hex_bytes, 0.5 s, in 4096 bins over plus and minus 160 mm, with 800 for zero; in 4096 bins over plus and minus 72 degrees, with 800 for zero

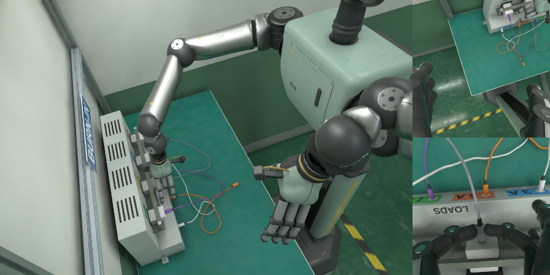R -264 954 584, -10 99 -5, 34 -1 -94, 7, tips 0 -14 128, 23 77 145, 0 11 130, -23 77 145. L 87 564 282, -36 93 6, 3 -5 100, 126, tips 0 76 145, 23 -74 147, 0 -74 147, -23 -74 147. Base. Camera 1110, -7 76 64, 100 10 0

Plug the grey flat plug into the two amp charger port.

7B8802802805807809FFF8008337DA8008008008007BF7B3800800800800800800800800800000800800800800800800800800800800800800800800800
